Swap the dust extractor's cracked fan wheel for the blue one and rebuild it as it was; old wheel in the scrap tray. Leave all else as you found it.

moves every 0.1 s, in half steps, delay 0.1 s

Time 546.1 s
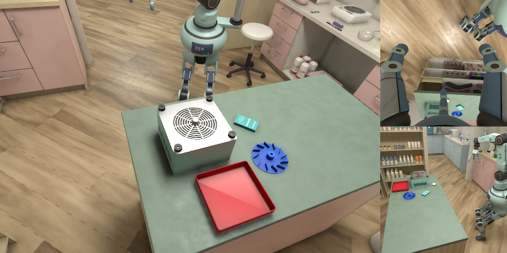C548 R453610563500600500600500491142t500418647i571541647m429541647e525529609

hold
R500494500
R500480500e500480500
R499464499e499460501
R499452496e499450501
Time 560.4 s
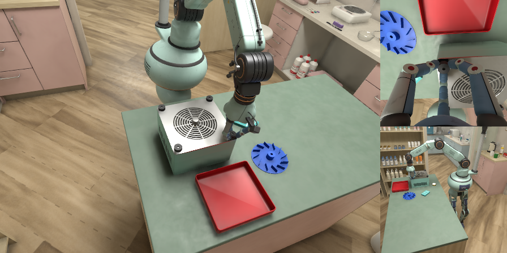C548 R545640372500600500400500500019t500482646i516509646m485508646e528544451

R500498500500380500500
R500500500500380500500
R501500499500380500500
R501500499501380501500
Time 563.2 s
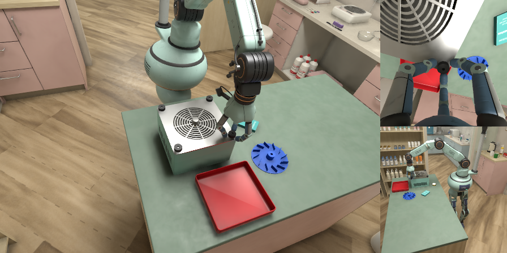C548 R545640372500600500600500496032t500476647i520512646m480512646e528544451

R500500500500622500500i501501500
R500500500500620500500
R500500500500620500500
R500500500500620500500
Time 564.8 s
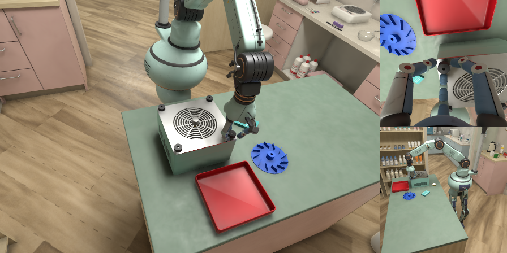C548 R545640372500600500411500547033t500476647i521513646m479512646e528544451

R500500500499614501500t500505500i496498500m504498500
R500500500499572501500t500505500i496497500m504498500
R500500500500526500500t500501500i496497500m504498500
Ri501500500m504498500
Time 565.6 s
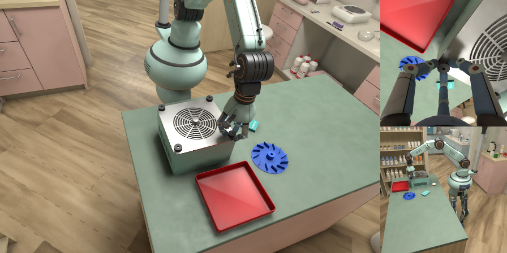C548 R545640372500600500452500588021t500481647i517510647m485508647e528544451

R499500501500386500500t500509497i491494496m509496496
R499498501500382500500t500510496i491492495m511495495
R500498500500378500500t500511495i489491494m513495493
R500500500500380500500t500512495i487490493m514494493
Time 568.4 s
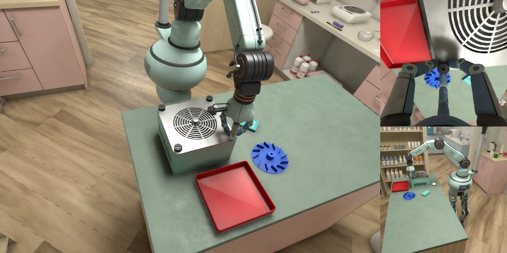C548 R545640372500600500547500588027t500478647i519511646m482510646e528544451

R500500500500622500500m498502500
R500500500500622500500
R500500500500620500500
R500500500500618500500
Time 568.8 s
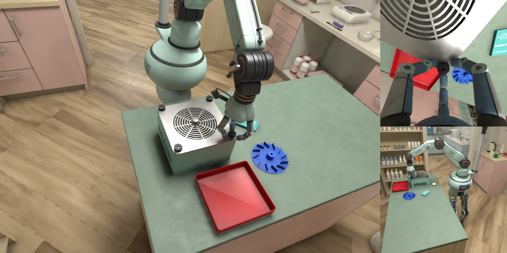C548 R545640372500600500598500518033t500475647i521513646m479512646e528544451

R500500500500622500500
R500500500500622500500
R500500500500618500500
R500500500499620499500
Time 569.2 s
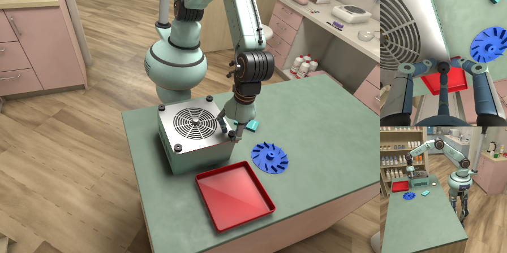C548 R545639372500600500576500435033t500475647i521513646m479512646e528544451

R500500500499622499500
R500500500500620500500
R500500500500622500500
R500500500500620500500
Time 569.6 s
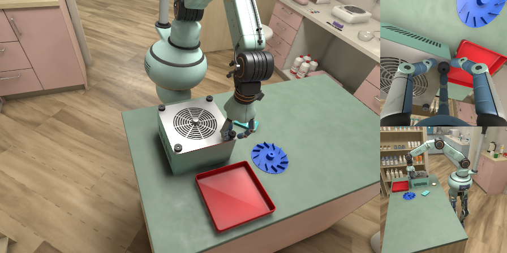C548 R545640372500600500496500400033t500475647i521513646m479512646e528544451

R500500500500620500500
R500500500500618500500
R500500500500622500500
R500500500500618500500
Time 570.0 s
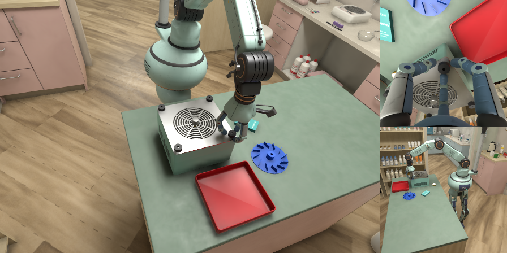C548 R545640372500600500419500441033t500475647i521513646m479512646e528544451

R500500500499620501500
R500500500499622501500
R500500500499622499500
R500500500499622499500t500506499i497498500m504498500
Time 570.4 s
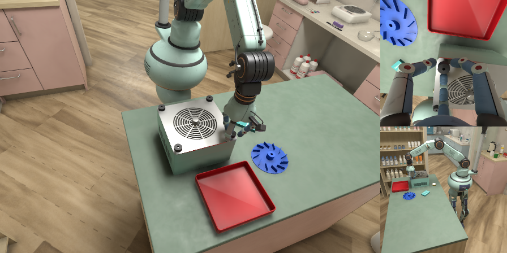C548 R545640372500600500403500526033t500475647i521513646m479512646e528544451

R500500500500620500500
R500500500500612500500t500506500
R500500500500572500500t500504500i497498500m504498500
Rt500499500i497498500m504498500
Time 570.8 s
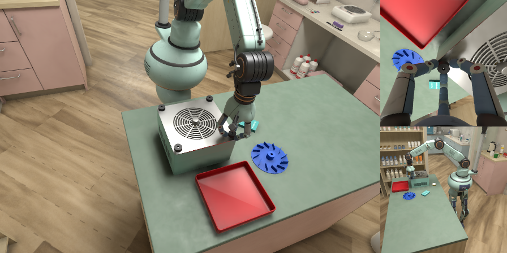C548 R545640372500600500457500590025t500480647i518511646m483510646e528544451

Ri497498500m504498500
R500500500500500500500t500501499i500499500m500499500
Rt500507498i494497497m506496497
R500500500500492500500t500512496i489494494m511494494
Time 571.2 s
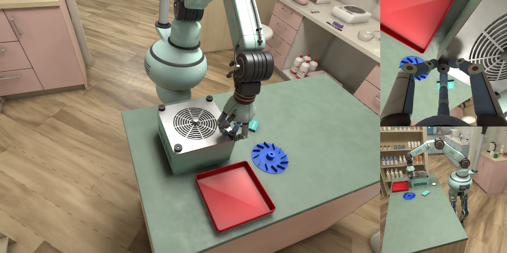C548 R545639372500600500458500591022t500480646i517510647m484509647e528544451

R500500500500450500500t500509497i490495495m510495495
R500500500500406500500t500509496i490494495m511494494
R500500500500384500500t500510496i489493495m512493494
R500498500500380500500t500511495i487492493m514492492
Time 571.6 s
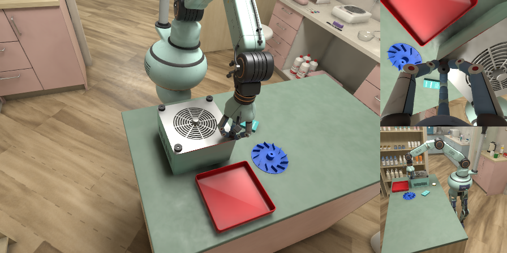C548 R545640372500600500410500543020t500482646i516509646m485509646e528544451

R500498500500378500500t500512494i486491492m515491491
R500500500500380500500i485491492m516491491
R500498500500380500500t500512494
R500498500500380500500
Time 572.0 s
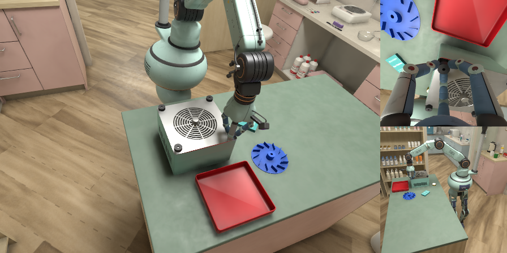C548 R545640372500600500406500467019t500483646i516509646m485509646e528544451

R500498500500380500500
R500498500500378500500
R500498500500380500500
R500498500500380500500
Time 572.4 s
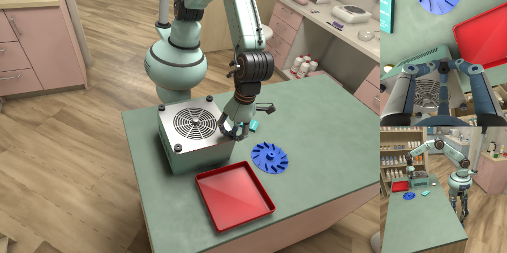C548 R545639372500600500468500405019t500483646i516509646m485509646e528544451

R500498500500382500500
R500498500500380500500
R500498500500378500500
R500498500500378500500
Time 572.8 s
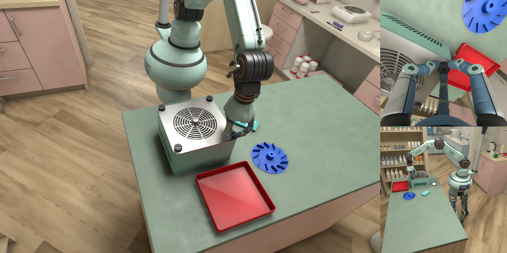C548 R545639372500600500553500415019t500482646i516509646m485509646e528544451

R500498500500378500500
R500498500501378501500
R501500501501380501500i486492493m516492491
R501500501500380500500
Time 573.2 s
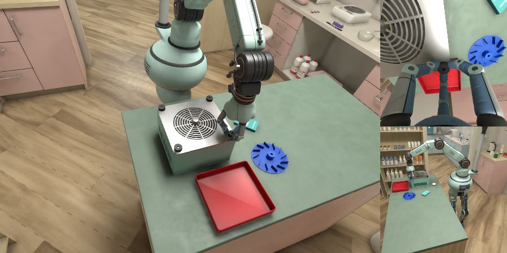C548 R545639372500600500599500489019t500482646i515509646m485509646e528544451

R500498500500380500500
R500498500500382500500
R501500501500380500500
R501500501500380500500t500509496i489494495m512494494
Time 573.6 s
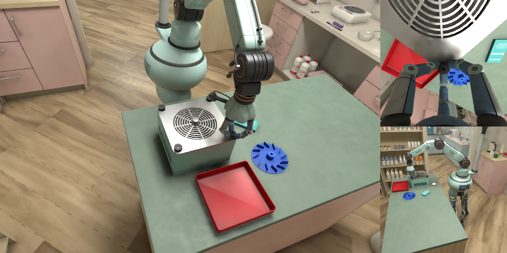C548 R545639372500600500571500570019t500482646i516509646m485509646e528544451

R501498501500378500500t500503498i496498498m504498498
R501498501500396500500t500499500i501501500m499501500
R500500500500478500500t500497500i503502500m497502500
R500500500500568500500t500496500i504502500m496503500
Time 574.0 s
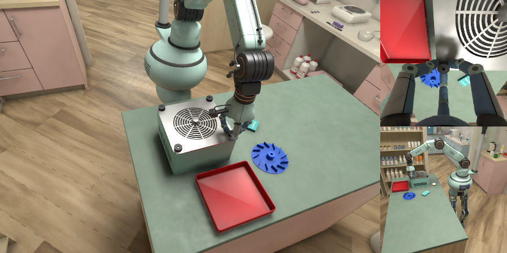C548 R545639372500600500520500598024t500480646i518510646m483510646e528544451

R500500500500610500500m497502500
R500500500500620500500m497502500
R500500500500620500500t500499500i501501500
R500500500500622500500t500499500
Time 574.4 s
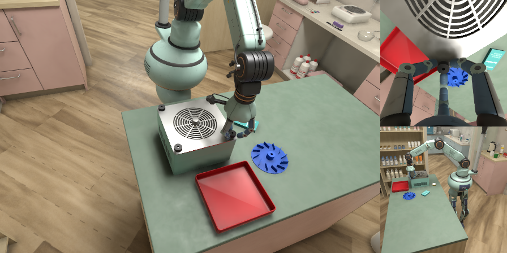C548 R545639372500600500587500550030t500477646i520512646m480512646e528544451

R500500500500620500500i501501500m499500500
R500500500500620500500
R500500500500620500500
R500500500500622500500
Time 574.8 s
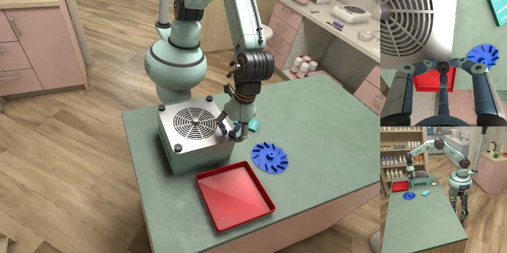C548 R545639372500600500588500452032t500476646i521512646m479512646e528544451

R500500500500620500500
R500500500500618500500
R500500500500622500500
R500500500500622500500
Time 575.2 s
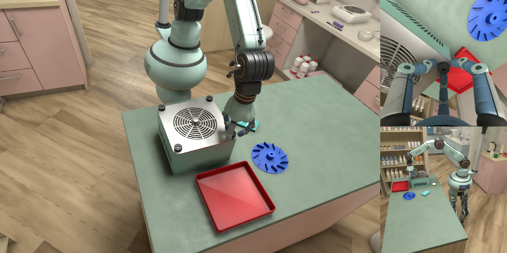C548 R545639372500600500518500402032t500476646i521512646m479512646e528544451

R499500501500620500500
R499500501500620500500
R500500500499620499500
R500500500497620500500
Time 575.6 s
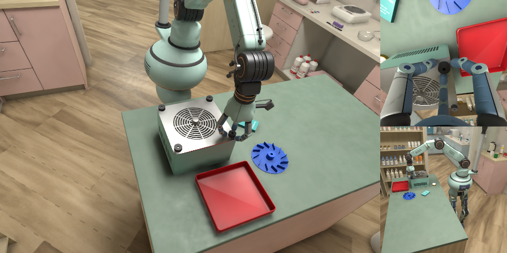C548 R545639372500600500434500425032t500476646i521512646m479512646e528544451

R500500500500618500500
R501500499500618500500
R499500499500620500500
R500500500500620500500
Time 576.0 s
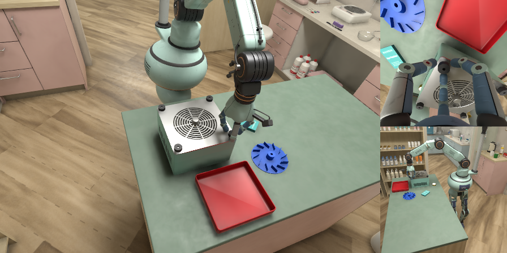C548 R545639372500600500400500493032t500476646i521512646m479512646e528544451

R500500500500620500500
R500500500500620500500t500504500i496498500m504498500
R500500500500620500500
R500500500499614501500t500504500
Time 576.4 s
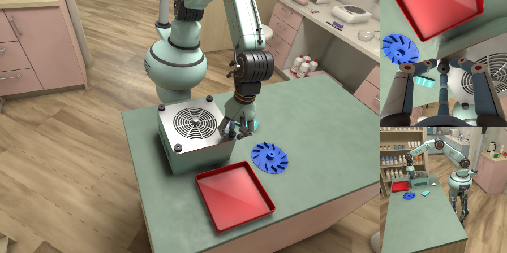C548 R545639372500600500440500580026t500479646i518511646m482510646e528544451

R500500500499570501500t500504500i496498500m504498500
R501500501500526500500t500504500i496498500m504498500
Rt500499500i496497500
R500500500t500502498i497498498m503498498
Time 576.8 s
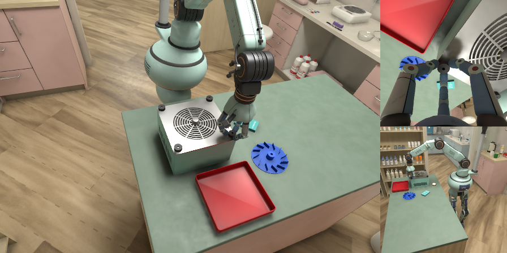C548 R545639372500600500459500591022t500481647i517510647m484510647e528544451

R500500500500490500500t500508496i491494495m508494495
R500500500500450500500t500513494i485492491m514491491
R500500500500406500500t500513494i484491491
R500498500500382500500t500512495i485491492m514492492
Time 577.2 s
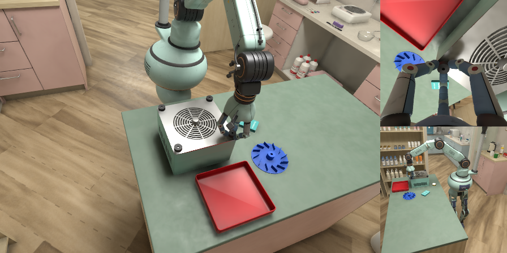C548 R545639372500600500429500570019t500482646i515510646m485508645e528544451

R500498500500382500500i486490492
R500498500500382500500
R500498500500380500500
R500498500500378500500
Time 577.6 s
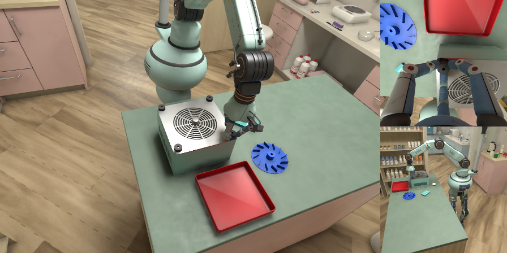C548 R545639372500600500401500488019t500482646i515510646m485509646e528544451

R501498501500382500500
R501498501500380500500
R501498501501378501500
R500498500501380501500
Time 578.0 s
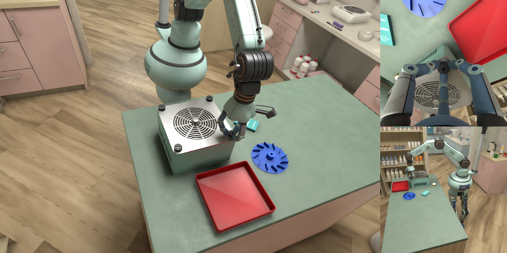C548 R545639372500600500447500415019t500482646i515510646m485509646e528544451

R501498501500380500500i487489492
R501498501500380500500
R501498501500380500500
R501498501501380501500
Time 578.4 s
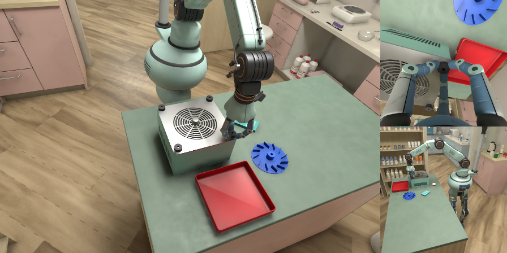C548 R545639372500600500534500406019t500482646i515510646m485509646e528543451

R500498500501382501500
R500498500500382500500
R500498503500380500500
R500498503500380500500
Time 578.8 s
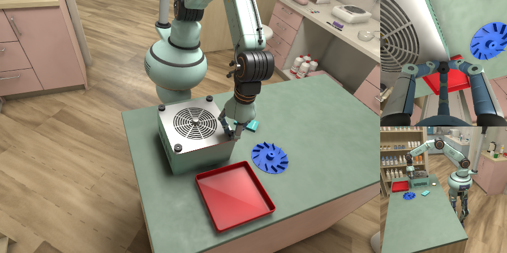C548 R545639372500600500594500467019t500482646i515510646m485509646e528544451

R500498500501380501500
R499498501501382501500
R499498501500378500500
R499498501500380500500
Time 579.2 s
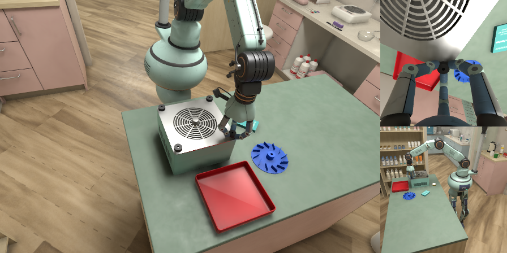C548 R545639372500600500585500553019t500482646i515510646m485509646e528544451

R500498500500378500500t500509496i491491494m511493494
R500498500500380500500t500503499i497497499m504498499
R500498500500394500500t500499500i501501500m499501500
R500500500500480500500t500497500i502502500m497502500
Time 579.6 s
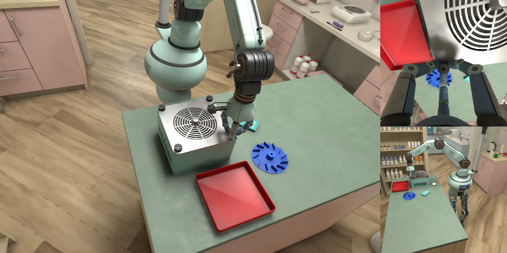C548 R545639372500600500516500599021t500481646i516510646m484509646e528544451

R500500500500568500500t500496500i503502500m497502500
R500500500500612500500
R500500500500620500500i502501500
R500500500500618500500t500499500i502500500m498501500
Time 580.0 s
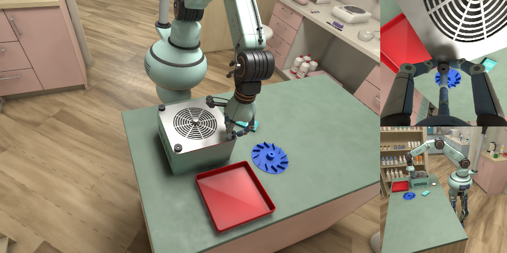C548 R545639372500600500574500567028t500477646i519512646m482511646e528544451

R500500500500618500500t500499500i502500500m498501500
R500500500500620500500m498501500
R500500500500618500500t500499500
R500500500500622500500i501500500
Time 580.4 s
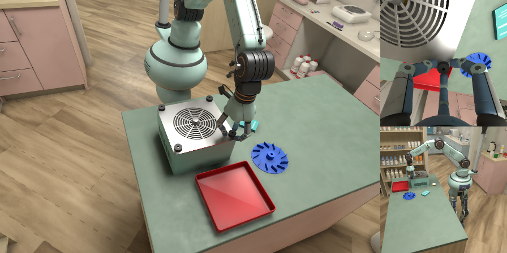C548 R545639372500600500599500484031t500476646i520512646m480512646e528544451

R500500500500618500500t500499500m499500500
R500500500500620500500
R500500500500618500500
R500500500499620499500
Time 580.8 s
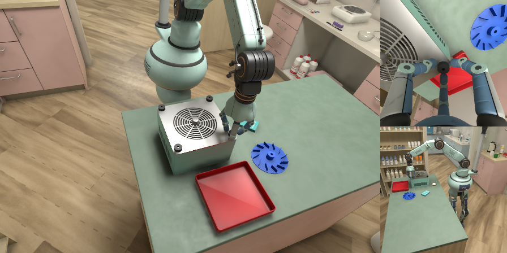C548 R545639372500600500551500414033t500476646i521512646m479512646e528544451

R499502501499622499500t500504500i496498500m504498500
R499500501500620500500
R500500500500612500500t500504500
R501500499500570500500t500504500i496498500m504498500
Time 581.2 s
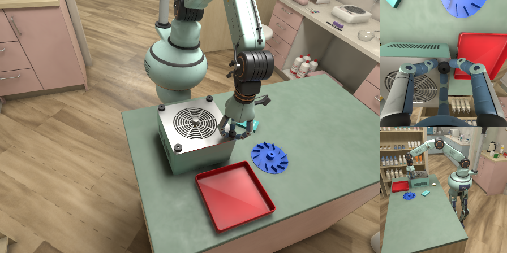C548 R545639372500600500466500406025t500479646i518510646m482510646e528544451

R500500500500526500500t500504500i496498500m504498500
Rt500504500i496498500m499500500
R500500500t500502499i497498498m503498498
R500500500500492500500t500506497i491495495m509494495
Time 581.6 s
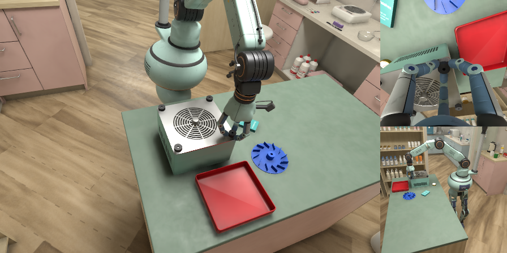C548 R545639372500600500456500410022t500482647i516510647m483511647e528544451

R500500500500450500500i490494495m510494495
R500500500500406500500t500507497i489494495m511494495
R500498500500384500500t500508496i488493494m512494494
R500498500500380500500t500510495i487492493m514493493
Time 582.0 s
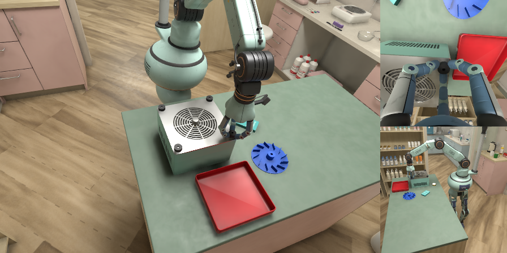C548 R545639372500600500512500401020t500482646i515510646m483509646e528544451

R500500500500382500500t500511495i486490492m516492492
R500498500500382500500i485490491m517492491
R500498500500378500500t500511495m517493492
R500498500500380500500
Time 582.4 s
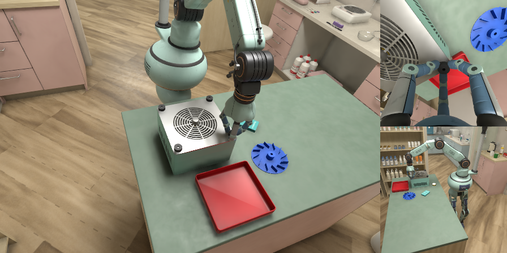C548 R545639372500600500585500448019t500483646i515509646m484508646e527544451

R501498501500382500500
R501498501501382501500
R501498501500382503500
R501498501500380500500
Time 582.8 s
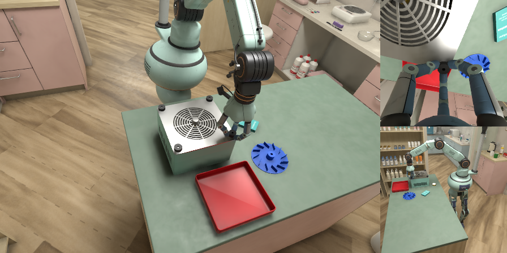C548 R545639372500600500595500533019t500483646i515509646m484509646e528544451

R501498501500378500500
R499496501500382500500
R499496501500380500500
R500496500500388500500
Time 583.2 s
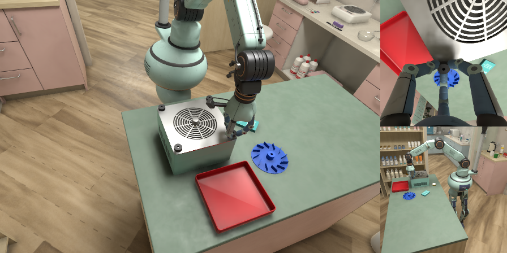C548 R545638372500600500533500594019t500482646i516508646m485509646e528543452

R500496500500430500500
R500498500500474500500
Rt500510496i487492493m513495494
Rt500508496i489494494m510496495
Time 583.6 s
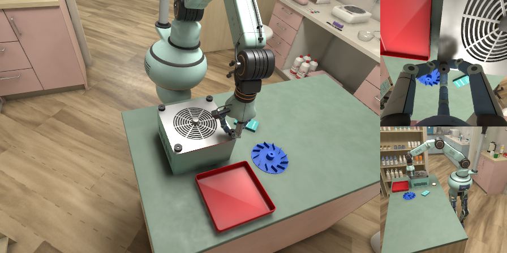C548 R545638372500600500502500600019t500482646i516508646m485509646e528543452

R500498500
R500490500
R500478503500502500500
R502472520500520500500
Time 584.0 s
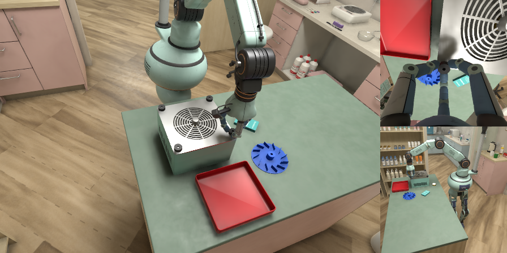C548 R545636372500600500503500600020t500483646i516509646m485510646e527542452

R505472541500542500500
R511478571500566500500
R514486598500586500500i487493494m511495495
R515494614500594500500t500509496i485492492m512494494
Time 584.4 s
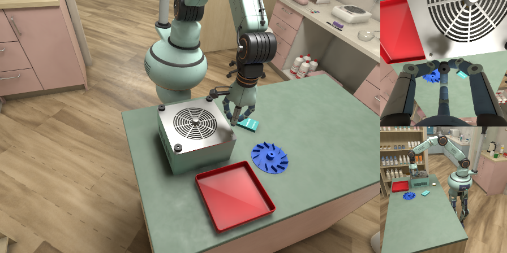C548 R547631387500600499548501588020t500483646i516509646m485510646e528530464

R515498614503594500500t500510495i484492491m514493493
R517500615503596500500t500511495i483491491
R515506614501594499500m515492492
R517518612501594499500
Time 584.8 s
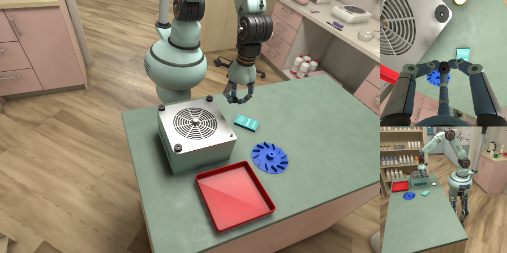C548 R550631412500600499594500535019t500483646i516509646m485509646e528519481

R517532607503594500500
R514554598503596500500
R511572585501596499500
R509588565501596499500
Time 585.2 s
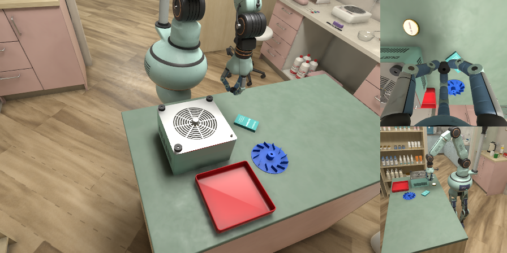C548 R553642433500600499594500466019t500483646i516509646m485509646e531515488

R507600546501596499500
R505606528500596500500
R504596516500592500500
R501572507501576499500
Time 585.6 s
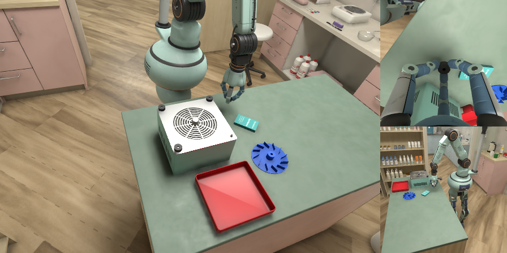C548 R554664441499600500549500413019t500483646i516509646m485509646e539524478

R501550501500554500500
R500530500499530499500
R500516500t500508497i487493494m511494495
R500508500t500503499i495498498m504498498
